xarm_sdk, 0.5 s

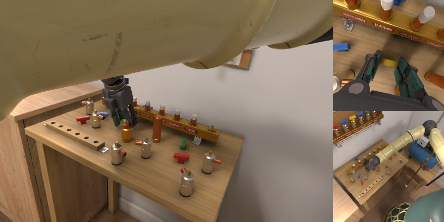R 663 156 793, 33 9 -94, 28 -96 0, 45. Camera 283 -379 1131, 68 61 -40, 70 -71 9
arm.set_servo_cartesian([663.5, 156.4, 792.8, 179.8, -20.1, 16.5])
arm.set_gripper_position(341)

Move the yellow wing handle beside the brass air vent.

arm.set_servo_cartesian([663.6, 156.2, 787.6, 179.8, -20.1, 16.5])
arm.set_gripper_position(455)
